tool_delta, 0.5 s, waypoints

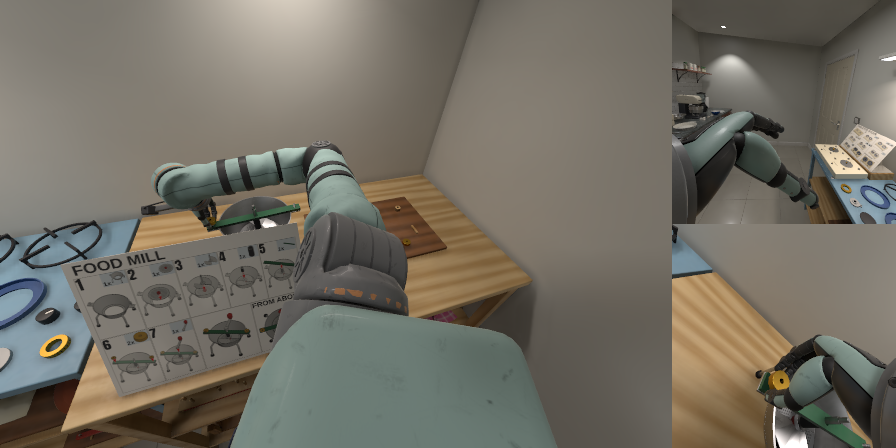R -331 458 483, 0 100 -1, -22 1 98, 24, tips 11 18 104, 18 55 106, 3 55 105. L -419 41 -263, -60 55 58, 78 27 56, 81, tips 13 10 103, 18 -89 104, 3 -89 105. Base. Head -80 43. Camera 626, 2 69 72, 100 -3 0

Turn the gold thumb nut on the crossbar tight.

R500496499501500379508t501498500i500506499m500506500 L500501499500500500500
